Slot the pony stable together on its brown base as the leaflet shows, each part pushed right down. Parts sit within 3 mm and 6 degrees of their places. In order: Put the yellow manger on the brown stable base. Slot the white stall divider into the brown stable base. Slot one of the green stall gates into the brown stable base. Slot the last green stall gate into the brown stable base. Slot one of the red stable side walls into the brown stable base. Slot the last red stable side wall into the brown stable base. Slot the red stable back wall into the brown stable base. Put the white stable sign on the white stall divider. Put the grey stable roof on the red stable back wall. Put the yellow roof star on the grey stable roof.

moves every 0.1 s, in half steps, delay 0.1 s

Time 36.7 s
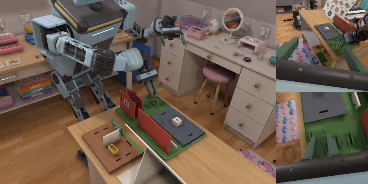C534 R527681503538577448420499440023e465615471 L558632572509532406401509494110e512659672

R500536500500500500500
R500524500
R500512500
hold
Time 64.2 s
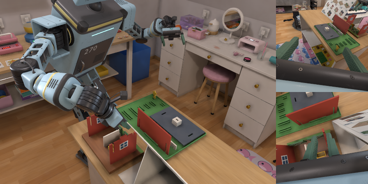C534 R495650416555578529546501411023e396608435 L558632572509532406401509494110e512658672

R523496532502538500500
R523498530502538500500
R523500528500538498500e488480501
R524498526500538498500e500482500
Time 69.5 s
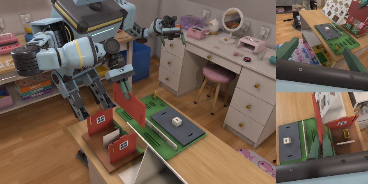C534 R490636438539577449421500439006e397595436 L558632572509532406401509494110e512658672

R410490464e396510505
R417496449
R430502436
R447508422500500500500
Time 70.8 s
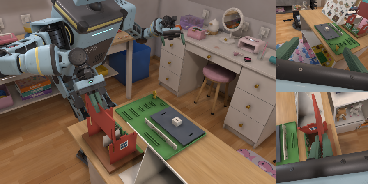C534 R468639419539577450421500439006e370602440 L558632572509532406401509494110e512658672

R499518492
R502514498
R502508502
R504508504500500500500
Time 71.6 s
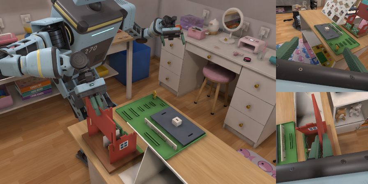C534 R468643419539577449421500439006e371603439 L558632573509532406401509494110e512658672

R504502502
R498502500
R496504498
R498504498
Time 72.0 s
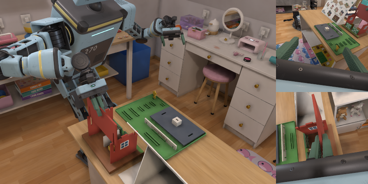C534 R469644418539577449421500439006e371603439 L558632572509532406401509494110e512658672

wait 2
R500500500
hold
R498500500
R493500495502500496500
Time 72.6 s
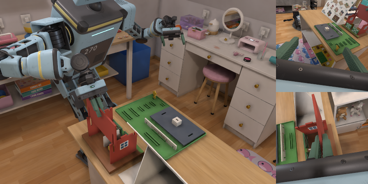C534 R468644418539577449421500439006e371603439 L558632572509532406401509494110e512658672

R487500489503500494500
R489504493
R496510498500500498500
R498514500
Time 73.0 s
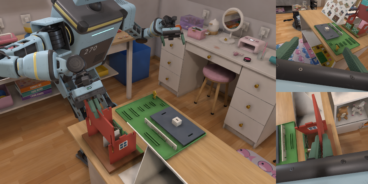C534 R467646417542576451421504439006e367604440 L558632572509532406401509494110e512658672

R496514500
R496514502
R498514502
R498514502
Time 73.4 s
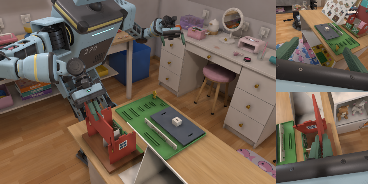C534 R466648417542576451421504439006e367605441 L558632572509532406401509494110e512658672

R498514502500500498500
R496514502
R496514504
R498514504498500498500
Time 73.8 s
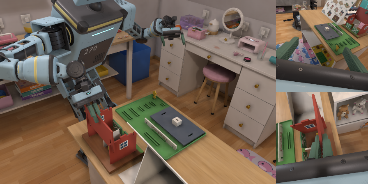C534 R466652418543576450421505439006e366606441 L558632572509532406401509494110e512658672

R498514502
R500514498502500500500
R503516494
R508516497498500504500e517492492
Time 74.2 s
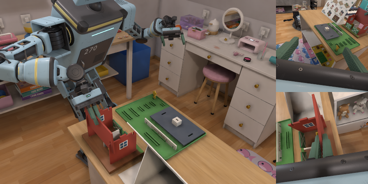C534 R466655418543575450421505439006e365606441 L558632572509532406401509494110e512658672

R510514501495500508500e527494492
Re518500494
hold
R498500500500500500500
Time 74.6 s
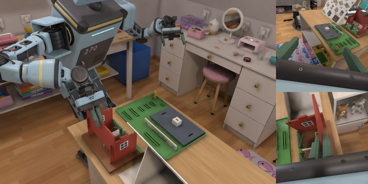C534 R467657418540576449421501439006e369606440 L558632572509532406401509494110e512658672

hold
R500500502
R502502502
R502504502
R502504502
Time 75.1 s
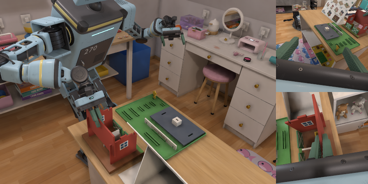C534 R467657418540576449421501439006e369606440 L558632572509532406401509494110e512658672

R504504504
R507504505
R508504505
R508504505
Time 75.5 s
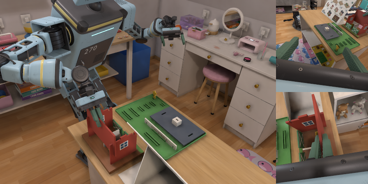C534 R468657419540576449421500439006e371606439 L558632572509532406401509494110e512658672

R506502503
R500500502500500500500
R498502500
R496504496
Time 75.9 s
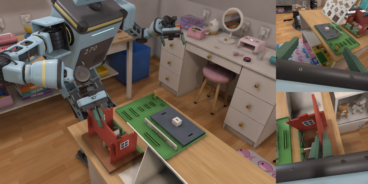C534 R469658419540576449421500439006e371606439 L558632572509532406401509494110e512658672

R493504495
R496504496
hold
R500502500
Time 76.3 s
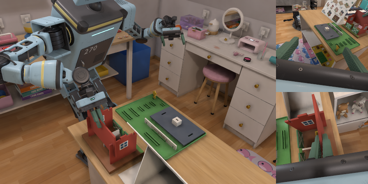C534 R468659418540576449421501439006e370606439 L558632572509532406401509494110e512658672

hold
hold
hold
R500510500
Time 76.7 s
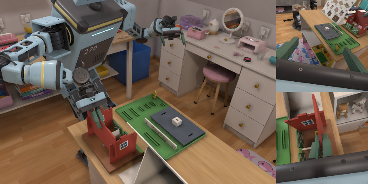C534 R468659418540576449421501439006e370606439 L558632572509532406401509494110e512658672

R500522500
R500528500
R500530500
R500532500
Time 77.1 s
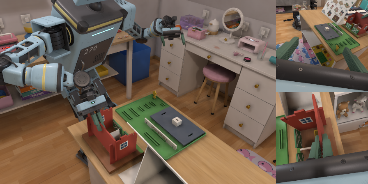C534 R468665418540576449421501439006e371608439 L558632572509532406401509494110e512658672

R500528500
R500522500
R500516500
R500514500e502494498
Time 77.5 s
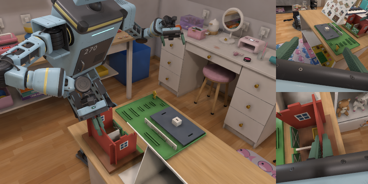C534 R468670418540576449421501439006e372609439 L558632572509532406401509494110e512658672

R500510500e502494498
R500508500
hold
hold
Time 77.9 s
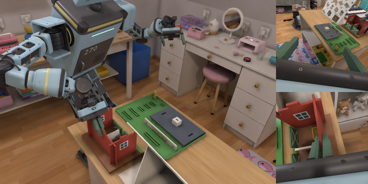C534 R468671418540576449421501439006e373609439 L558632573509532406401509494110e512659672

hold
R498508500500500500517
hold
hold
hold
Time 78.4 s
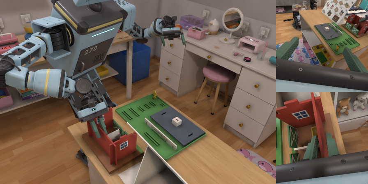C534 R468672418540576449421500439023e373609438 L558632572509532406401508494110e512659672

R500494500
R500486500
R502464500
R502434502
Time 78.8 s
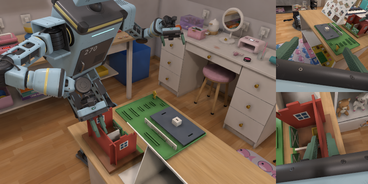C534 R468668418540576449421500439023e372608439 L558632572509532406401509494110e512659672

R506412503
R513404507
R527408514502500500500
R548418522e551464487
